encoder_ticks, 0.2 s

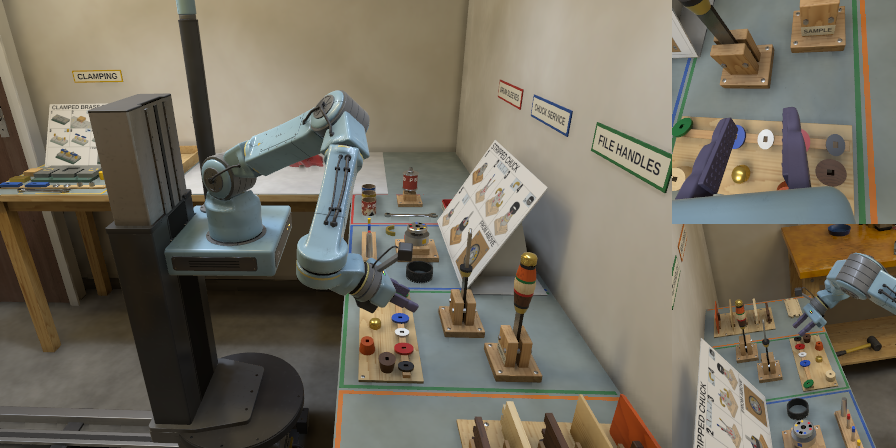R joints 28 61 -50 95 -42 -103 -100, 503 -438 115, 81 18 -56, 21 -98 0, 44. Torso joints 514. Base. Camera 419 -1148 592, -6 91 -41, 100 6 -2
2370,2739,1481,3130,1575,875,905,44,514,0,0,2048

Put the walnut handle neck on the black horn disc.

2427,2755,1488,3145,1597,870,877,44,514,0,0,2048
